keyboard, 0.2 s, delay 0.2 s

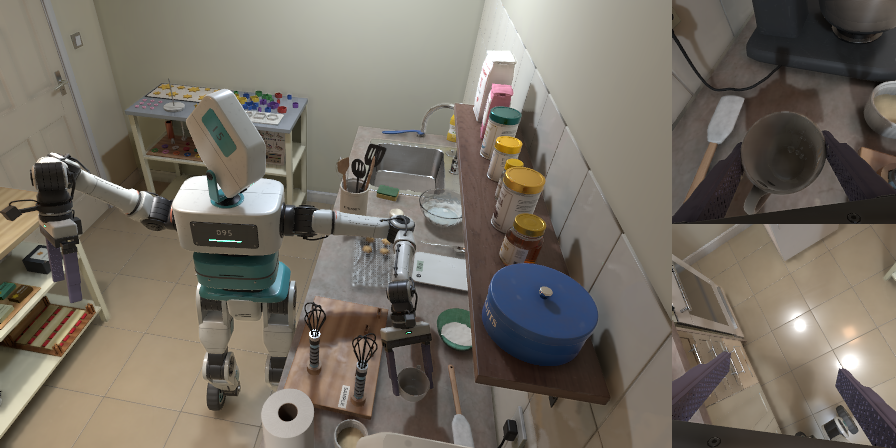R -598 784 746, -1 94 -34, -68 25 69, 128. L 252 1095 703, 16 75 -64, -97 -1 -25, 87. Base. Camera 1193, 2 61 79, 100 -4 0

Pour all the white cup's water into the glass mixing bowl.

L> a2 f14 s1 e1 x13
